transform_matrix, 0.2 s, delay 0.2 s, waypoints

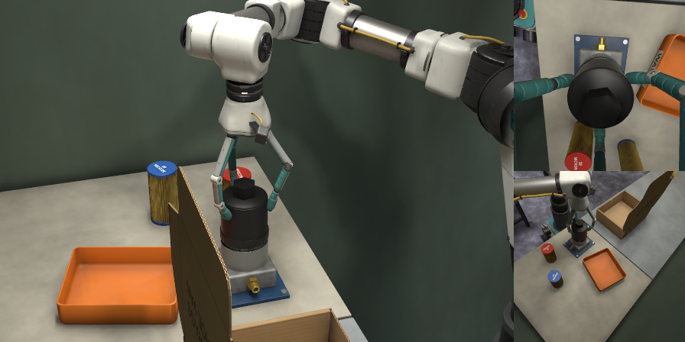R 501 -157 984, 0 0 -100, 95 -32 0, 74, tips 0 -42 198, 39 22 199, -38 22 199. Base. Camera 673 1050 1739, -14 -86 -49, -99 16 0
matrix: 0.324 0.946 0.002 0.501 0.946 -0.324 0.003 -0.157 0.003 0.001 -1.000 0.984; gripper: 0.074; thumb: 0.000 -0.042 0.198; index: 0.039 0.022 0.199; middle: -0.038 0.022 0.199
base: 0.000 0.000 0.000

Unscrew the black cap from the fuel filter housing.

matrix: -0.045 0.999 0.001 0.502 0.999 0.045 0.004 -0.157 0.004 0.001 -1.000 0.984; gripper: 0.078; thumb: 0.000 -0.044 0.198; index: 0.040 0.023 0.199; middle: -0.040 0.023 0.199
